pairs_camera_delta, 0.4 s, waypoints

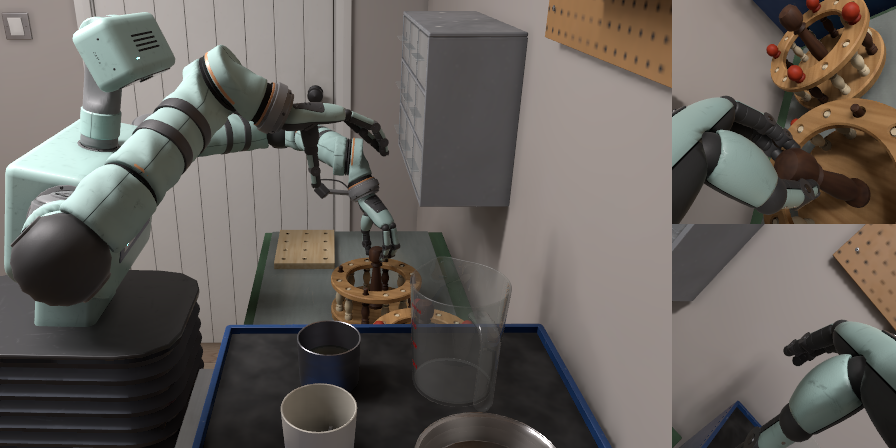R 16 -81 873, 43 80 43, 89 -46 -2, 81, tips 13 -10 103, 18 89 104, 3 90 105. L 84 58 1288, 0 92 39, -71 -28 64, 24, tips 16 -19 105, 20 -56 105, 5 -55 105. Base. Camera 710, 0 -92 -39

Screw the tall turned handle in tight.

R: position x=+0 y=+0 z=+0 thumb thumb_x=+0 thumb_y=+0 thumb_z=+0 index index_x=+0 index_y=+0 index_z=+0 middle middle_x=+0 middle_y=+0 middle_z=+0 | L: position x=+0 y=+0 z=-1 rotation rx=-0.4 ry=+30.7 rz=+13.2 grip=+4 thumb thumb_x=-3 thumb_y=+3 thumb_z=+0 index index_x=+0 index_y=-2 index_z=+0 middle middle_x=+1 middle_y=-2 middle_z=+0 | base forward=+0 left=+0 turn_left=+0.0
